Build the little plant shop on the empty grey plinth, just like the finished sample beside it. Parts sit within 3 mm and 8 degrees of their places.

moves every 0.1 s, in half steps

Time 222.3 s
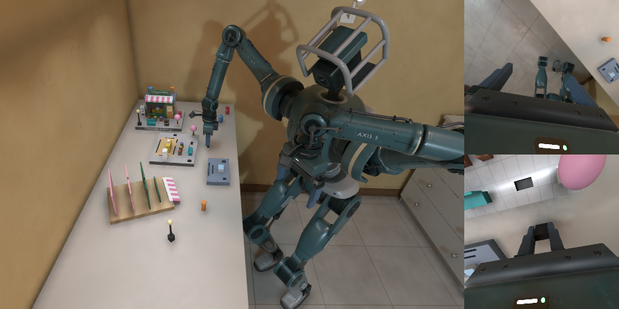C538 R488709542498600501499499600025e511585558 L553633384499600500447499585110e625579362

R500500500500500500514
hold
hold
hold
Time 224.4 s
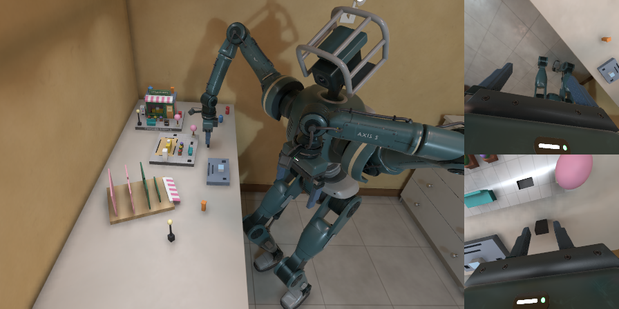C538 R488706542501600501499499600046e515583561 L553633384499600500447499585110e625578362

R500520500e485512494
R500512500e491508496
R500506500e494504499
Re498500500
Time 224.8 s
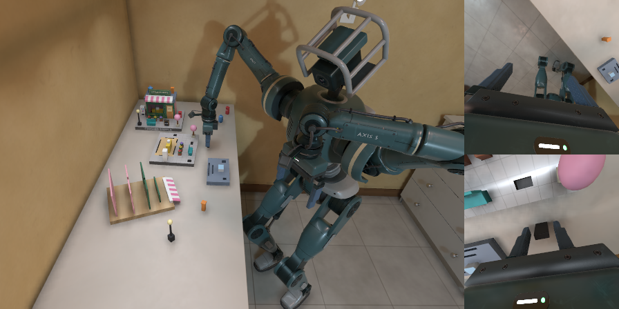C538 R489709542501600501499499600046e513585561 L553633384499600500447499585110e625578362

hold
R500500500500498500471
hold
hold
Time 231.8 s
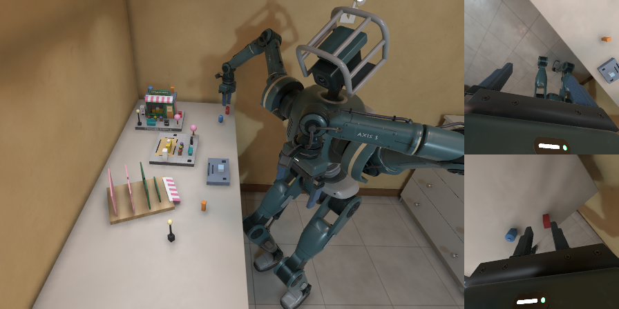C538 R511697626501600501553499585036e553594588 L553633384499600500447499585110e625579362

R504518507
R501506502
hold
hold
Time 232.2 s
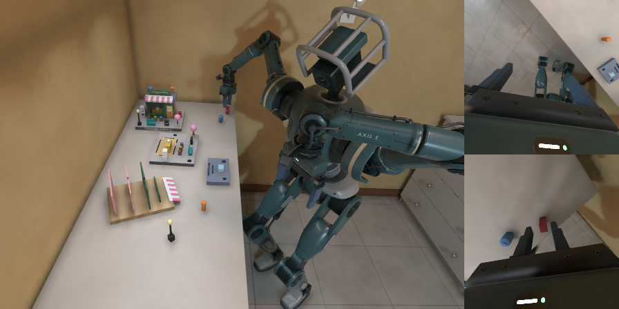C538 R511699627501600501554498584036e553596588 L553633384499600500447499585110e625579362

R502510500500504500500
R506520501498506500500
R506532501
R502536500500502500500
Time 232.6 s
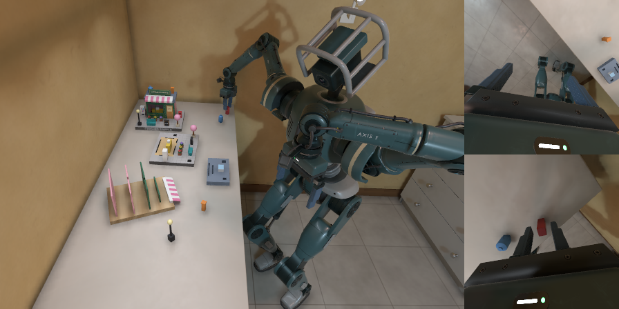C538 R512704627501600501556499583036e552598589 L553633384499600500447499585110e625579362

R500530500
R500520500
hold
hold
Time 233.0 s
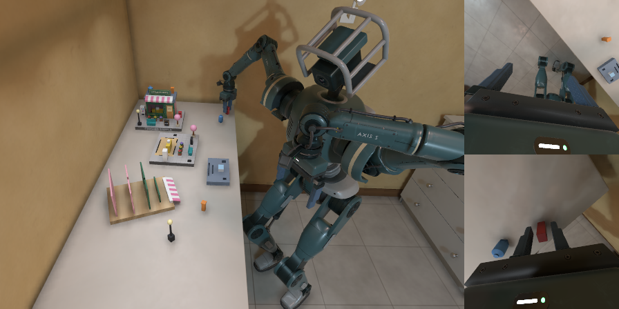C538 R512708627501600501556499583036e550601590 L553633384499600500447499585110e625579362

R500500500500500500472
hold
hold
hold
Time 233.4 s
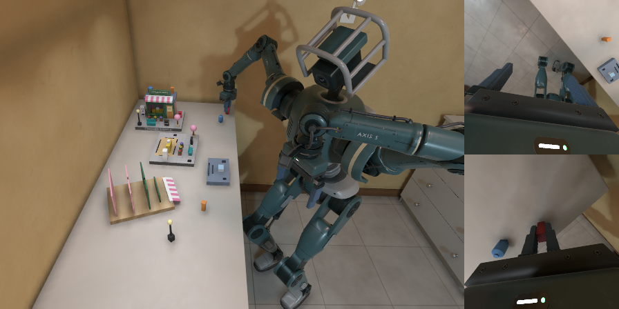C538 R512708627501600501556499583016e550601590 L553633384499600500447499585110e625579362

hold
hold
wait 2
R493480494500494500500
R487460487500488500500
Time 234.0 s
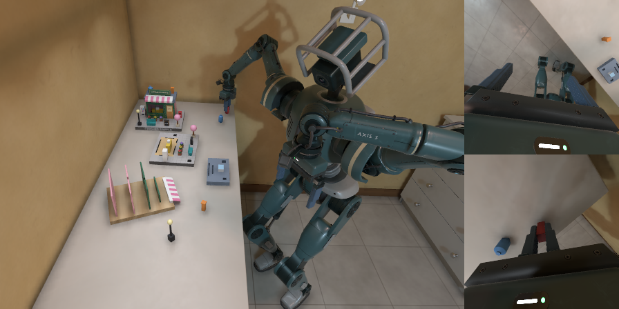C538 R511705627501600501554499584015e551600590 L553633384499600500447500585110e625579362

R477456474500478500500
R468466462500468500500
R461474456500462500500
R459480455500462500500e490486491
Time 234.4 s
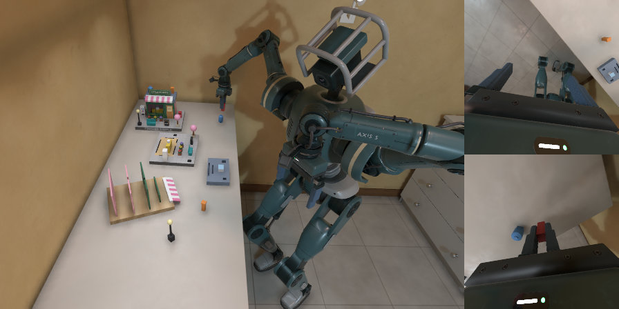C538 R504698619501600502532498595015e552595588 L553633384499600500447500585110e625579362

R459484455498462500500e485492494
R459488455498462500500
R461490456500462500500
R459490455500462500500
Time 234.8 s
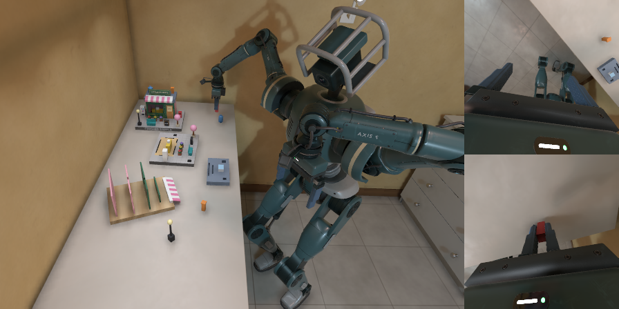C538 R495695609502600501504498600015e549593587 L553633384499600500447500585110e625578362

R461490456498462500500
R459492455498462501500
R461494456500464502500
R459494455500464500500
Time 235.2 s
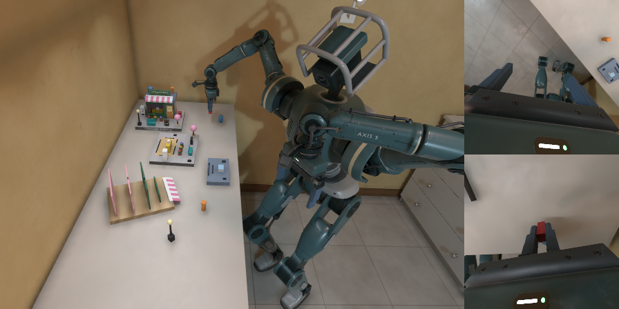C538 R487694600501600501476499597015e546595587 L553633384499600500447499585110e625578362

R459494455500462500500
R459496455500462500500
R461496456500462500500
R461496456500462502500
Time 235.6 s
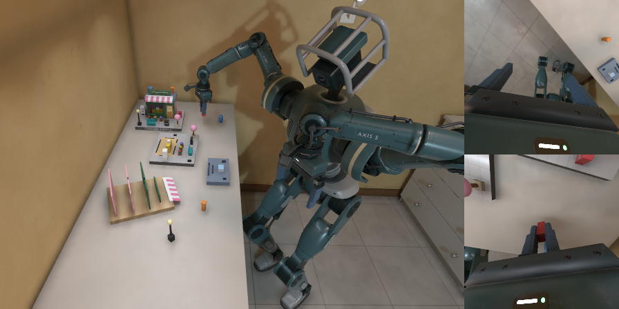C538 R478693590501600501450500586015e541598587 L553633384499600500447499585110e625578362

R461496458500462502500
R461498456500462500500e470518497
R459498455500462500500
R459498455500464500500
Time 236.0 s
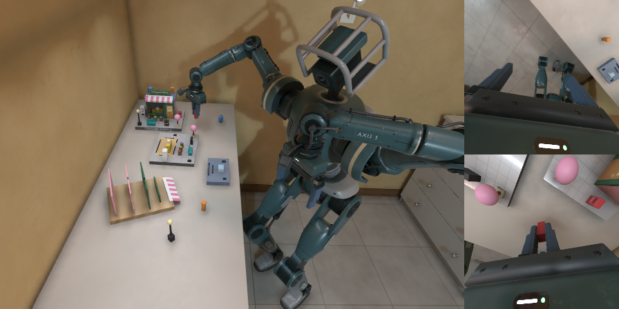C538 R469692581501600501427500569015e535602587 L553633384499600500447499585110e625578362

R459498455500464500500
R461500456500462500500
R461502456500462502500
R459502455500462502500
